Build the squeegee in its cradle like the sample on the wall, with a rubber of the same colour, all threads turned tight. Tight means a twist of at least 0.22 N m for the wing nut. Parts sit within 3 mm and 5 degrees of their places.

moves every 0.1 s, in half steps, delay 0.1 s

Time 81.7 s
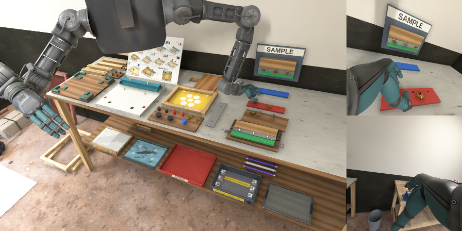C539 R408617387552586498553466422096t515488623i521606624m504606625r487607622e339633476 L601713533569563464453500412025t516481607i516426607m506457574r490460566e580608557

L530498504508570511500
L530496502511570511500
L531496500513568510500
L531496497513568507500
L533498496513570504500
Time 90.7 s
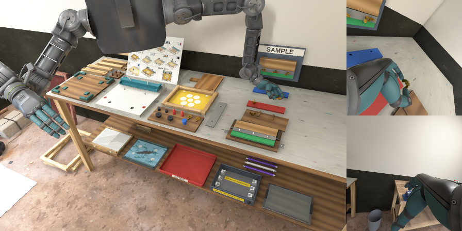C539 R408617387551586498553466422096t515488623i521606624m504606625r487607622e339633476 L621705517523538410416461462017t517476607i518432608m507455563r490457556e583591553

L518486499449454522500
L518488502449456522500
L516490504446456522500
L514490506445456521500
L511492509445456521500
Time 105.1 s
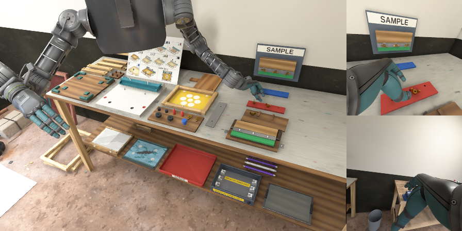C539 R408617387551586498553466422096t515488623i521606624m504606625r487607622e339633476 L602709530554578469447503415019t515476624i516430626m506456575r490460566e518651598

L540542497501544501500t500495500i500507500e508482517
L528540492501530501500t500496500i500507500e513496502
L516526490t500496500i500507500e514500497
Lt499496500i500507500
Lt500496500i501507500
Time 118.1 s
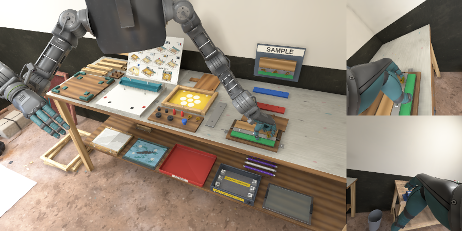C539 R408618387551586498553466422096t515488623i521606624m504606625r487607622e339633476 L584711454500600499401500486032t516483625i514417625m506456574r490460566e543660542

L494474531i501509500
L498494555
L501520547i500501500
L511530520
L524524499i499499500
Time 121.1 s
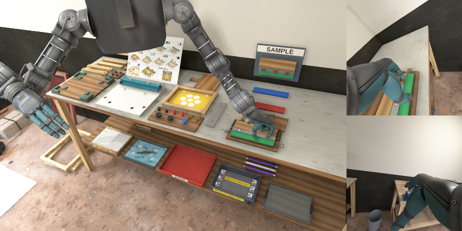C539 R408617387551586498553466422096t515488623i521606624m504606625r487607622e339633476 L582708454500600499401500487030t516483625i516420626m506456574r490460566e543660542

Li500501500
Li499499500
hold
L500500517
L497502545
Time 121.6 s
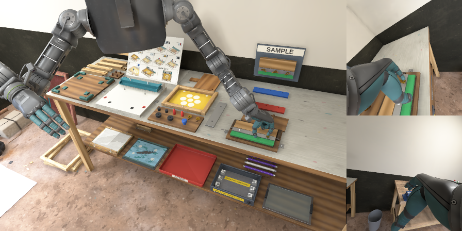C539 R408617387551586498553466422096t515488623i521606624m504606625r487607622e339633476 L582706454500600499401500487028t516483625i515424626m506456574r490460566e544659542

L501512555503500500500
L507528535
L518528507
L528518497
L531506492
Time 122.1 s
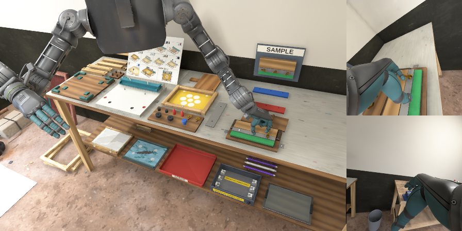C539 R408617387551586498553466422096t515488623i521606624m504606625r487607622e339633476 L583710462500600500401500487027t516483625i515425625m506456574r490460566e544659549

L524502482
L510498468i500497500
L495498463
L479500467i501498500
L466500474e493504482
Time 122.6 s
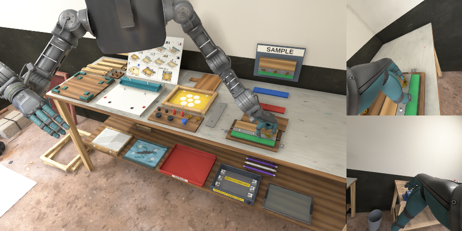C539 R408618387551586498553466422096t515488623i521606624m504606625r487607622e339633476 L587711457500600501401500487028t516483625i514423625m506456574r490460566e544659544

L466490483i502502500
L479472493i502506500
L489470517i501508500
L494482548i500508500
L500506557i499502500
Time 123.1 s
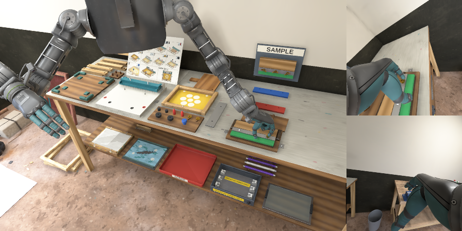C539 R408617387551586498553466422096t515488623i521606624m504606625r487607622e339633476 L582707455500600500401500487028t516483625i516423626m506456574r490460566e544659542

L508528534i499499500
L518530507
L530518496
L531506492
L524502482i500497500
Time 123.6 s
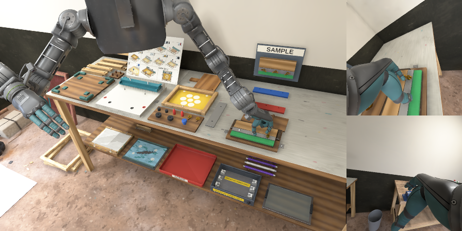C539 R408617387551586498553466422096t515488623i521606624m504606625r487607622e339633476 L584711462500600500401500487027t516483625i515426625m506456574r490460566e544659549

L509498469
L495498463
L479500467i501498500e496500473
L466500474i501500500
L466490483
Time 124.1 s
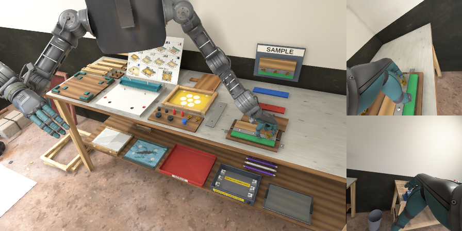C539 R408618388551586498553466422096t515488623i521606624m504606625r487607622e339633476 L586711456500600501401500487029t516483625i514421625m506456574r490460566e544659542

L479474493i502506500
L490470515i501508500
L495482547i501508500
L498506555i500502500
L507526535i499500500
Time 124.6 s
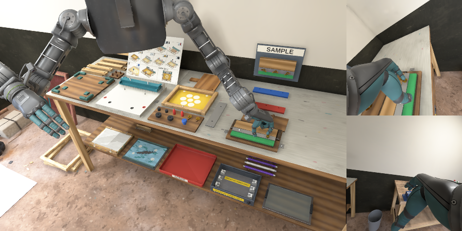C539 R408617387552586498553466422096t515488623i521606624m504606625r487607622e339633476 L582707457500600500401500487028t516483625i516425625m506456574r490460566e544659545

L518530507i499499500
L531518497i499499500
L531506492i500498500
L524502482
L509498469i500497500e507496470
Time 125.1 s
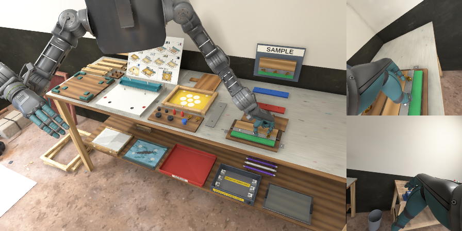C539 R408618387551586498553466422096t515488623i521606624m504606625r487607622e339633476 L586712462500600500401500487027t516483625i515426625m506456574r490460566e544659548

L493498465i500497500
L479498467
L466500474i501500500
L466490483
L479474493i502506500
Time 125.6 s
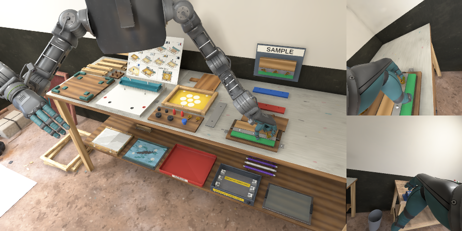C539 R408618387551586498553466422096t515488623i521606624m504606625r487607622e339633476 L584712455500600501401500487031t516483625i514418625m506456574r490460566e544659542

L490470515i502508500
L495482547i501509500
L500506557i500503500
L507526535i499500500
L518530507i499498500
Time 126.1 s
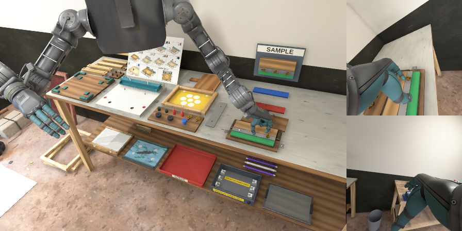C539 R408618388552586498553466422096t515488623i521606624m504606625r487607622e339633476 L582708461500600500401500487027t516483625i516426625m506456574r490460566e544659548

L530518496e511494494
L531506492
L524500482i500497500
L509498469i500497500
L493498462i500497500
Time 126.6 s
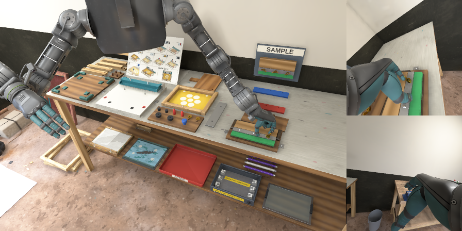C539 R408618388552586498553466422096t515488623i521606624m504606625r487607622e339633476 L587712461500600500401500487027t516483625i515425625m506456574r490460566e545659547

L479500467
L466500474
L468490484i501503500
L479474493i502506500
L492470500i502508500
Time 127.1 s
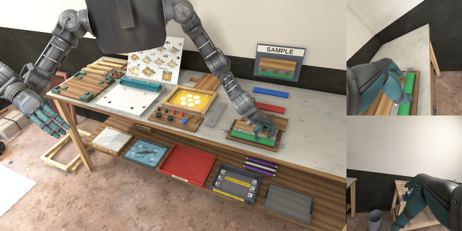C539 R408618387551586498553466422096t515488623i521606624m504606625r487607622e339633476 L583711454500600500401500487031t516483625i514417625m506456574r490460566e543660541

L497482503i501508500
Li500503500
Li499500500
hold
L500498506i499498500
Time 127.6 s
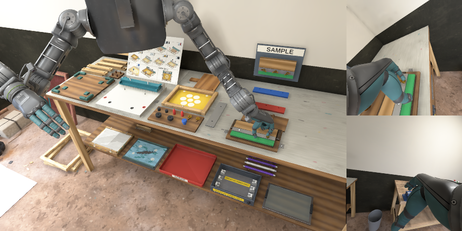C539 R408617387551586498553466422096t515488623i521606624m504606625r487607622e339633476 L582707454500600500401500487027t516483625i515425625m506456574r490460566e543660542

L498498530i500499500
L498502552e507496555
L504520547
L513530521
L523524500
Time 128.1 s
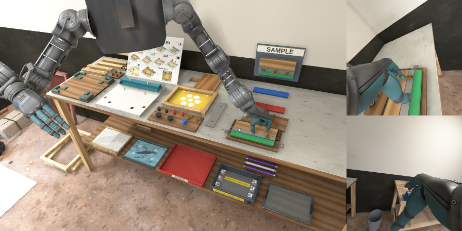C539 R408618388552586498553466422096t515488623i521606624m504606625r487607622e339633476 L582709462500600500401500487028t516483625i515424625m506456574r490460566e544659549

L530510496
L528504489
L519500479i500497501
L503500469i500497500
L493500467i500497500
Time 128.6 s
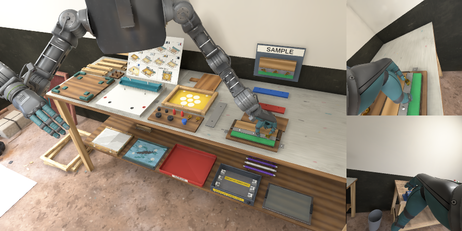C539 R408618387551586498553466422096t515488623i521606624m504606625r487607622e339633476 L587711460500600500401500487027t516483625i515425626m506456574r490460566e545659547

L492500477
L496498487497500500500
hold
Li501503500
Li502504500
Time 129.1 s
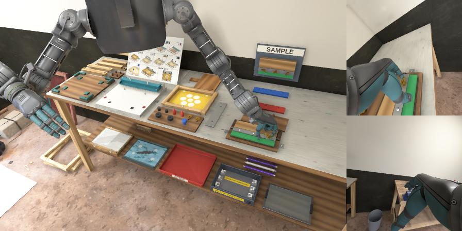C539 R408618388551586498553466422096t515488623i521606624m504606625r487607622e339633476 L587712456500600500401500487030t516483625i514420625m506456574r490460566e544659543

L499500499500504500500t499487500i501501500
L501500501500512500500t499488500
L506500503500518500500t500488500
L507500504500520500500t501501499i501504500
L508500506500518500500t501499498i501508499m500500499r500500499
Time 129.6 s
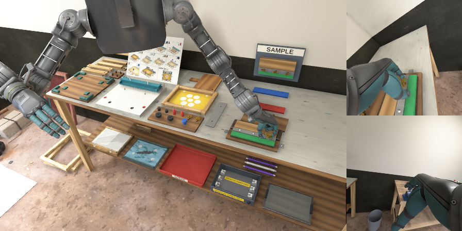C539 R408617387551586498553466422096t515488623i521606624m504606625r487607622e339633476 L587712456500600500400500493018t515471625i515420625m506456574r490460566e545658545

L507500507500518500500t501492497i502514498m500500497r500500497
L507498507500518500500t500489497i501514498
L506498506500518500500t500491498m500500497r500500497e520486523
L506498503500518500500t500495499i501509498m500500497r500500497
L508500503500520500500t500496500i501508499m500500497
